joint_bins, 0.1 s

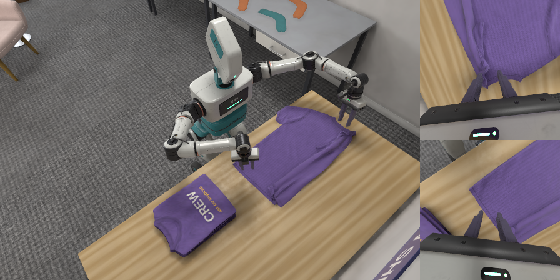R joints 117 44 -103 103 -66 85 -83, 440 -165 879, 1 14 -99, 64 76 11, 40. L joints 111 52 -101 60 -76 92 -92, 573 428 889, 14 -13 -98, -97 16 -16, 44. Torso joints 189. Base. Camera 923 -647 2097, -50 29 -82, 61 79 -8

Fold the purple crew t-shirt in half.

128 128 128 128 128 128 128 79 126 124 126 127 125 124 135 93 128 128 128 128
